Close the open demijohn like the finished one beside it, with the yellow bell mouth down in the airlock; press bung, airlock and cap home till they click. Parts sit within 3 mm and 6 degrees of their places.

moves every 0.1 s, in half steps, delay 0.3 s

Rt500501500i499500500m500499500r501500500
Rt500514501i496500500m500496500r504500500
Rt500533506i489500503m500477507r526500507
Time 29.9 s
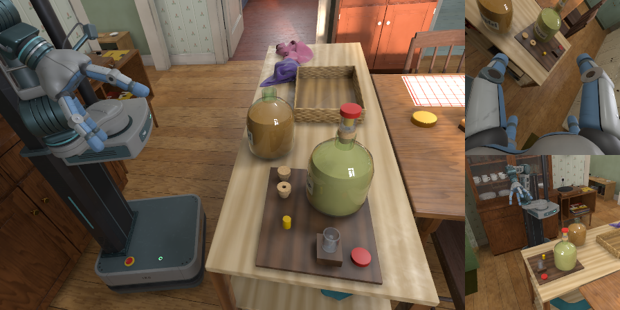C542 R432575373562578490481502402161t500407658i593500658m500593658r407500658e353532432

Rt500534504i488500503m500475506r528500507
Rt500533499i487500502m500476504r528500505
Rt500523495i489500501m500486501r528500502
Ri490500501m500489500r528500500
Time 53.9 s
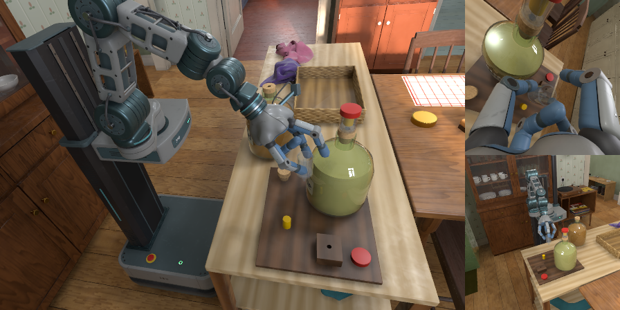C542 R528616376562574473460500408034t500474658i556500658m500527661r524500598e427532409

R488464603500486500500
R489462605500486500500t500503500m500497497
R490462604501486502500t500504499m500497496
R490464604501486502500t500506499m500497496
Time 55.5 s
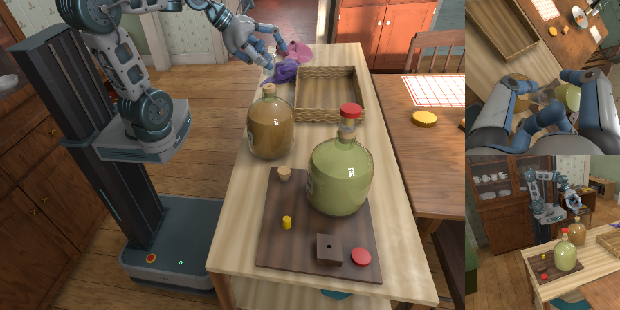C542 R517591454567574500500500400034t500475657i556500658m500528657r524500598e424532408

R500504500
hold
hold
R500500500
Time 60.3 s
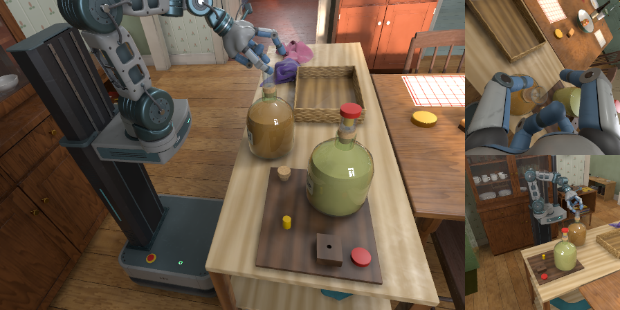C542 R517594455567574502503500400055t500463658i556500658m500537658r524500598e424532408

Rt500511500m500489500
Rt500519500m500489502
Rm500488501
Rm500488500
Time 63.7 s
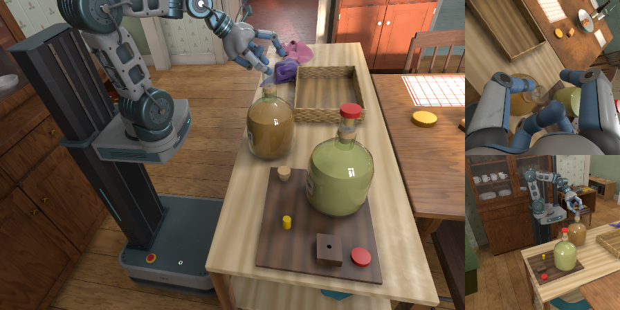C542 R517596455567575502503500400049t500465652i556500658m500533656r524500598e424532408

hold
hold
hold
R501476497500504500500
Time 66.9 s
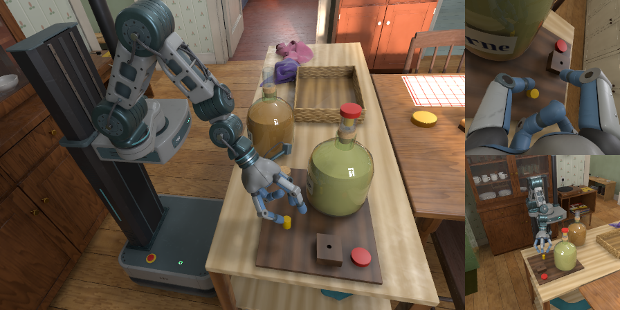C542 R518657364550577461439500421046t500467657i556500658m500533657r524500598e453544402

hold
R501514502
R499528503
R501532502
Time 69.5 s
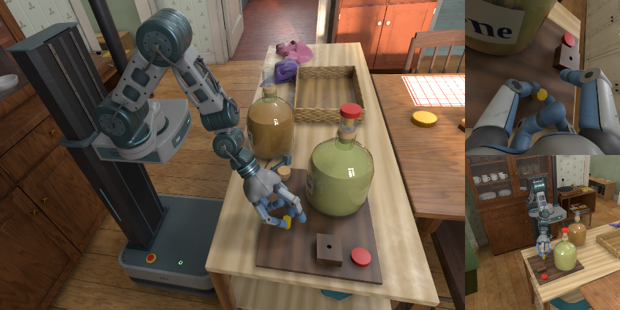C542 R518665364551576460438500422018t500481659i556500658m500517657r524500598e460549401

R499428530500486500500
R499420546500484500500
R498420562500484500500
R499422572500484500500
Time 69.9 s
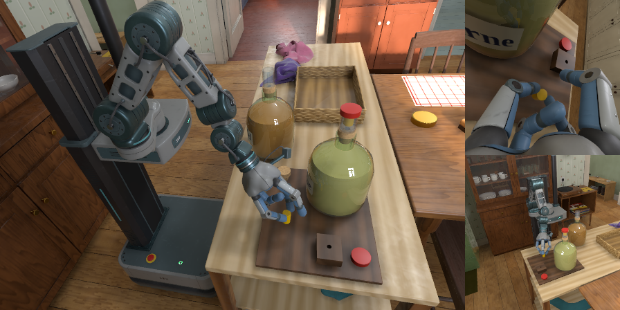C542 R518656366552577463442500419018t500481659i556500658m500517657r524500598e449541403

R501426576500484500500
R501426576500486500500
R499428577501486502500
R499426577501484502500
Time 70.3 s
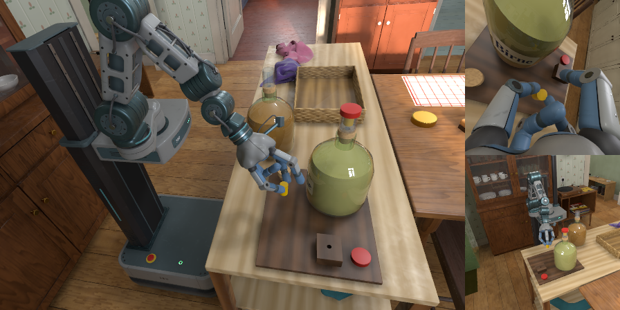C542 R518638380557576469452500412018t500481659i556500658m500517657r524500598e433533410

R501426576500484500500
R503424575500484500500
R501424576501484502500
R501426576501486502500
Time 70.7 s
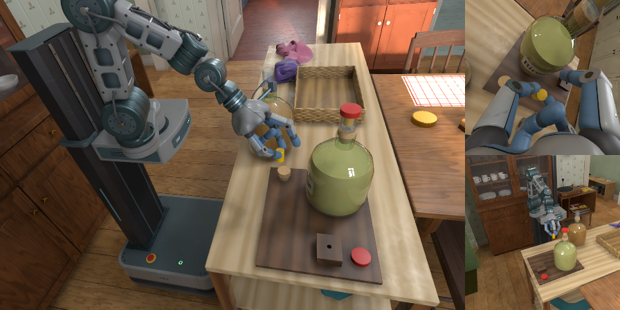C542 R517623396560576475462500407018t500481659i556500658m500517657r524500598e419531411

R500428579500486500500
R502430582500484500500e495500487
R501434585500484500500
R499438586500486500500
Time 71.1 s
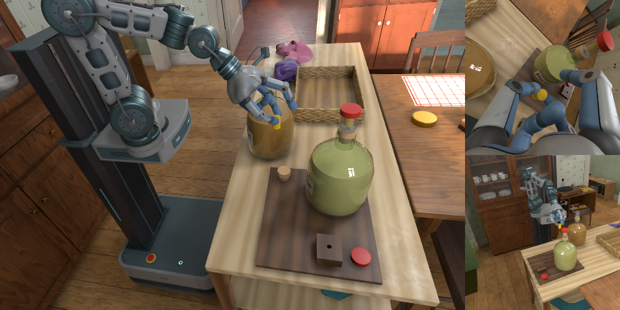C542 R517607412562577482473500404018t500481659i556500658m500517657r524500598e412532408

R503444589502486499500
R503452589501486502500
R500460583500486500500
R500472574500486500500
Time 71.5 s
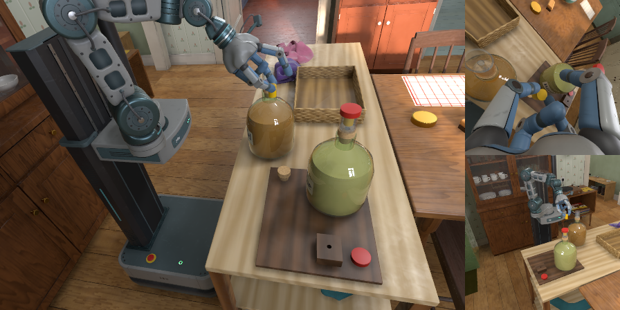C542 R517593431564576489484500401018t500481659i556500658m500517657r524500598e415532406

R501482563500486500500
R500496552500486500500
R499508538500488500500
R500516522500490500500
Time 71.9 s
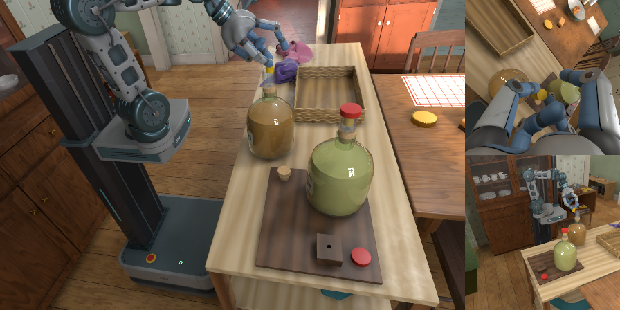C542 R517585448564577496494500400018t500481659i556500658m500517657r524500598e423531408

R500518509
R501512502502498499500
hold
hold
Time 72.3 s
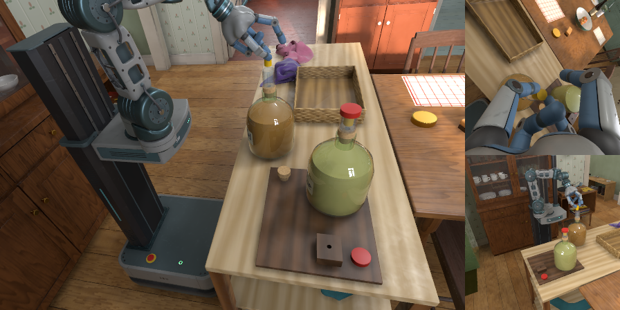C542 R517587455564577501502499400018t500481659i556500658m500517657r524500598e424531408

hold
R501504497504498500500
R500510496512498501500
R499518494512500501500
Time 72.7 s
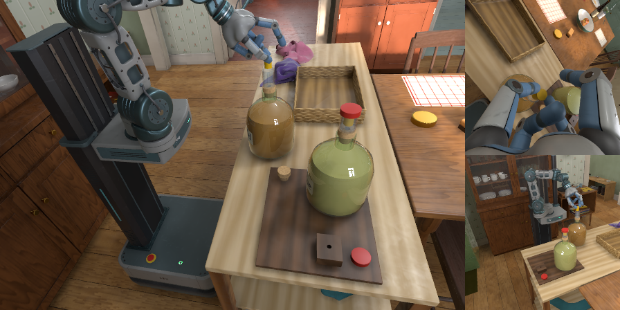C542 R517588455564576502503500400018t500481659i556500658m500517657r524500598e424531408

R500524496507500501500
R502524499
R500520500
hold
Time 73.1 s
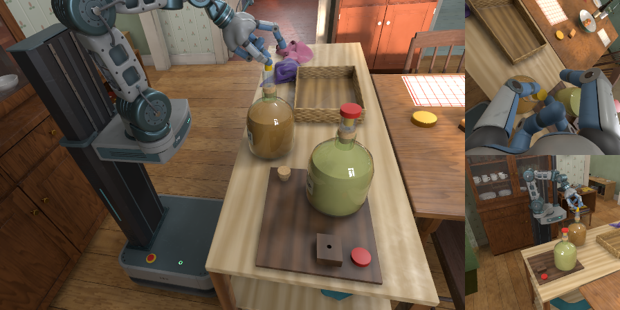C542 R517591454564576507503507400018t500481659i556500658m500517657r524500598e421532407

R500504500
hold
R499500498
Rt500488500m500513500
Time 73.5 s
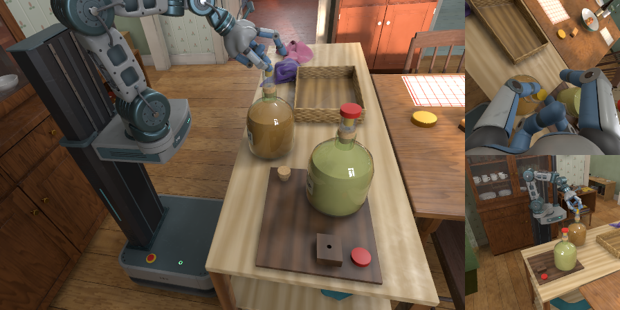C542 R517594454564576508503507400018t500481659i556500658m500517657r524500598e420532407

Rt500483497m500511499
Rt500485495m500511499
Rt500479497m500512499
Rt500487501m500516501
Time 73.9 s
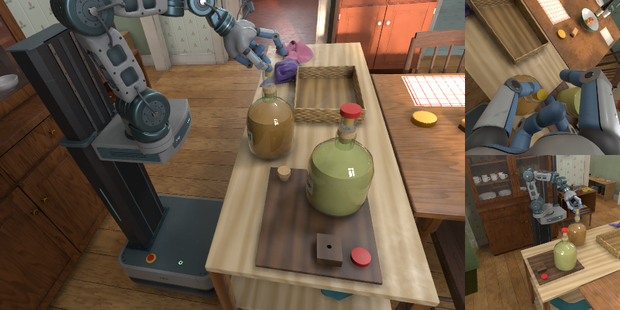C542 R517594454564576508503507400032t500473658i556500658m500524657r524500598e420532407

Rt500492503
Rt500500502
Rt500502501
Rt500502500
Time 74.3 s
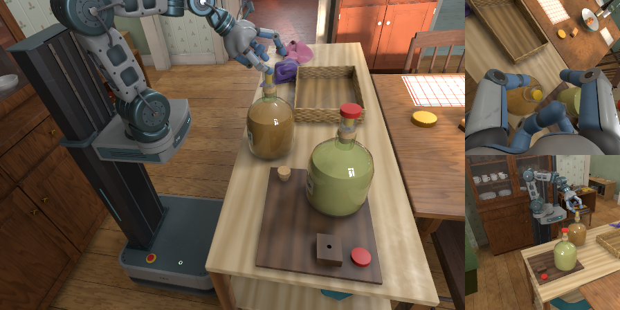C542 R517594454564576508503507400066t500454657i556500658m500539657r524500598e420532407

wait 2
R485510501497500499500
R469522500495500498500
R458528501493500499500e496500488
R458528501491502500500e498498492
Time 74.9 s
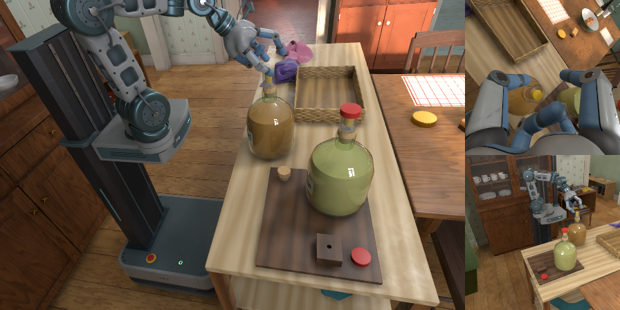C542 R517595454564576507503507400067t500457657i556500658m500542657r524500598e420532406

R465530502
R479530502496500500500
R488526499
R496522500
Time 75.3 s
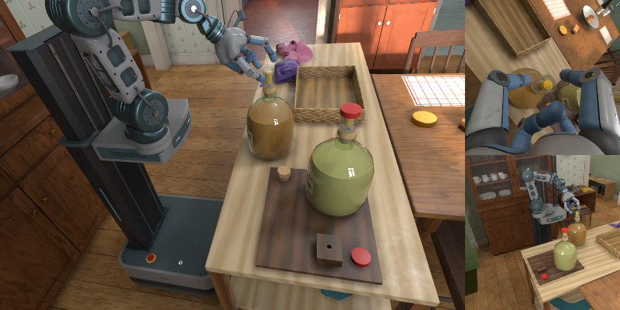C542 R508600454565576503503502400067t500457657i556500658m500542657r524500598e420532404

R498516501
R500510500
R501504502
hold
